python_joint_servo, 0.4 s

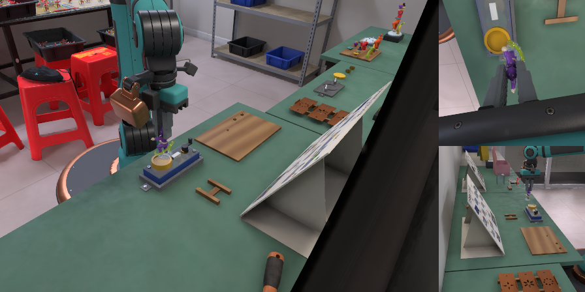R joints 50 -13 114 0 78 51, 360 -351 162, 1 -1 -100, 98 -20 1, 14. Camera 668 -917 570, -24 79 -57, 94 33 6
arm.servo_j([0.869, -0.226, 1.995, 0.006, 1.360, 0.898])
arm.gripper.move(0.014)

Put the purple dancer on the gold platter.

arm.servo_j([0.875, -0.270, 2.074, 0.005, 1.334, 1.012])
arm.gripper.move(0.000)
